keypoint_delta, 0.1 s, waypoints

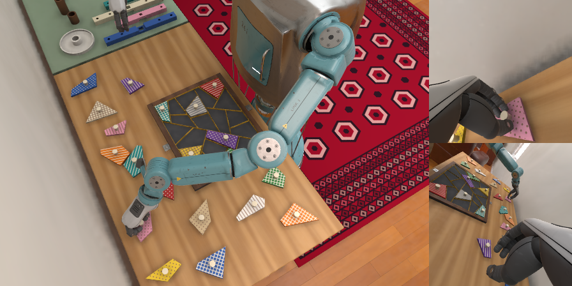R -323 804 920, 0 100 0, 7 0 -100, 25, tips 15 27 124, 21 67 125, 4 66 125. L -231 960 260, 0 100 0, 65 0 76, 15, tips 15 -31 125, 21 -62 126, 4 -61 126. Base. Camera 986, -1 88 48, 100 1 0

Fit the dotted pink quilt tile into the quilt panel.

R500500499500501505501501496t500500500i500500500m500500500 L500501500492501490508501509t500494500i500507500m500507500 B500500500
